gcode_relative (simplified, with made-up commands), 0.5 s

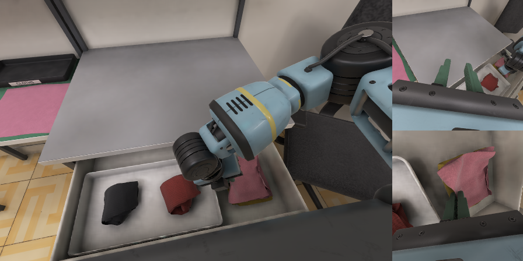R 363 -134 46, 0 -48 -87, -5 -87 48, 4. L 461 284 332, 61 -61 -51, -70 -71 1, 30. Base. Head -10 55. Camera 228 -13 511, 56 -10 -82, -17 -98 0

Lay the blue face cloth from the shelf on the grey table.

T1 G91 G1 X-0.1 Y0.0 Z-0.4 A0.0 B-0.2 C0.0 S19.6
